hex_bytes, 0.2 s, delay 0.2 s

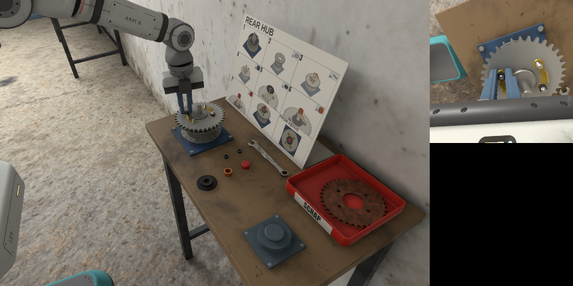R -109 509 760, 0 100 -1, 96 1 28, 12. Base. Camera 605, -3 65 76, 100 4 0

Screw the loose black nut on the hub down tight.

7FF81B801809803DA8EA7800800800
